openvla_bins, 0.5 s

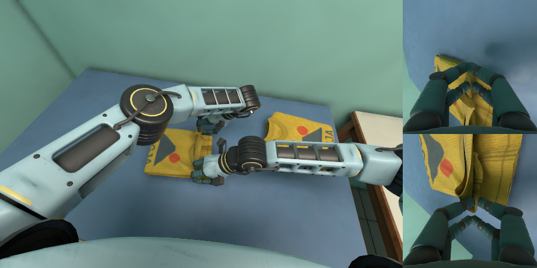R -15 134 554, -61 39 69, 79 40 47, 0, tips 18 2 127, 19 17 129, -19 7 128, -19 -2 128. L 1 -30 661, -60 32 73, 79 35 50, 0, tips 19 1 131, 19 -7 132, -19 -6 129, -19 10 128. Base. Head 6 56. Camera 589, 0 -56 -83

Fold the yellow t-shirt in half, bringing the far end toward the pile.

128 128 128 128 129 128 0 128 121 133 128 134 134 128 135 136 128 121 137 128 128 128 128 129 128 0 128 135 134 128 121 137 128 121 136 128 135 136 128 128 128 128 128
